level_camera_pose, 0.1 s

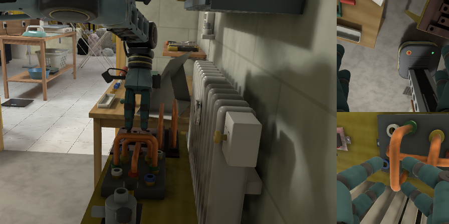R -62 266 745, 0 93 -37, 0 37 93, 21, tips 19 -19 130, 19 19 131, -19 18 130, -19 -18 130. L -154 81 1227, 0 100 0, 28 0 -96, 112, tips 19 66 131, 19 -66 131, -19 -66 131, -19 66 131. Base. Camera 1119, 2 30 96, 100 -6 0
R485567436500593463500537593021t500500500i500500500m500500500r500500500 L462520557500600500528500404112t500500500i500500500m500500500r500500500 B500500500

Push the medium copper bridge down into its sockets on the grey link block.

R485566437500593462500538593022t500499500m500501501r500499501
